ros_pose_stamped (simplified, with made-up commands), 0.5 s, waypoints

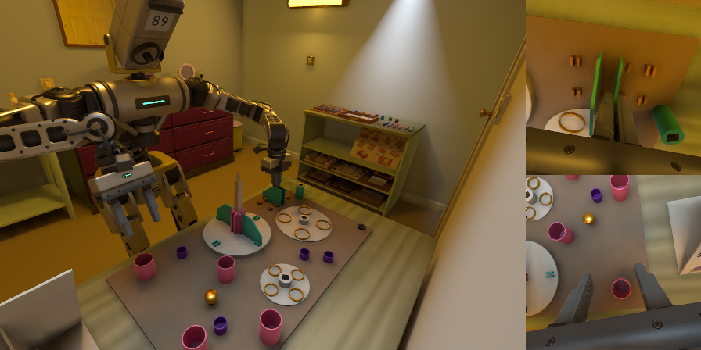R 427 -250 192, 42 1 -91, 2 -100 0, 53. L 439 257 72, 10 -2 -99, 17 99 0, 2. Base. Camera 883 -454 547, -52 72 -46, 79 61 6
right_pose: {position: {x: 0.4273, y: -0.2496, z: 0.1918}, orientation: {x: -0.976, y: -0.010, z: -0.217, w: 0.002}}
right_gripper: {position: 0.0528}
left_pose: {position: {x: 0.4390, y: 0.2565, z: 0.0715}, orientation: {x: 0.086, y: 0.995, z: -0.006, w: 0.052}}
left_gripper: {position: 0.0025}
base: {forward: 0.0000, left: 0.0000, turn_left: 0.000}

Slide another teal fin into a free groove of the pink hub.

left_pose: {position: {x: 0.4403, y: 0.2508, z: 0.1478}, orientation: {x: 0.150, y: 0.987, z: -0.010, w: 0.053}}
left_gripper: {position: 0.0005}
